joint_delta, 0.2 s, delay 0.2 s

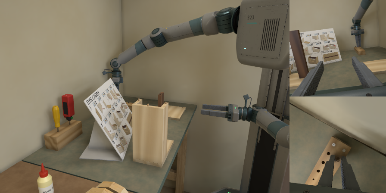R joints 66 66 -107 42 115 -57 -1, 492 -787 53, 0 0 -100, -47 -88 0, 17. L joints 22 13 -119 110 -77 -71 -88, 235 -185 136, 67 -74 -1, -74 -67 0, 76. Torso joints 865. Base. Camera 1007 619 538, -44 -85 -30, -89 46 0

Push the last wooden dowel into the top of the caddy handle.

R502501497506494504506483 B500500500
